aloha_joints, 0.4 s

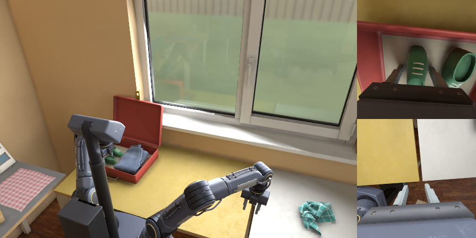R joints -65 -15 -99 84 -26 85 -36, 279 -541 203, 0 10 -100, 1 -100 -10, 44. L joints 8 39 -23 81 -5 54 66, 504 418 20, 0 0 -100, 100 -3 0, 70. Torso joints 419. Base. Camera -674 -630 1245, 78 35 -52, 39 -92 -3
[0.146, 0.677, -0.395, 1.407, -0.090, 0.946, 1.146, 0.64, -1.132, -0.254, -1.734, 1.468, -0.453, 1.482, -0.626, 0.40, 0.419, 0.000, 0.000, 0.000]

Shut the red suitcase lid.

[0.108, 0.614, -0.407, 1.377, -0.103, 1.044, 1.156, 0.64, -1.131, -0.253, -1.734, 1.468, -0.453, 1.481, -0.627, 0.40, 0.419, 0.000, 0.000, 0.000]
